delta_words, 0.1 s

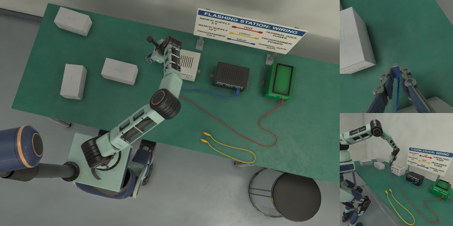R -108 1490 613, -42 90 16, 35 0 94, 16. Base. Camera 2317, 0 98 20, 100 0 0

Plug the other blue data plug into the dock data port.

R left 5 up 49 near 16 tipaway 0 close 16 B500500500
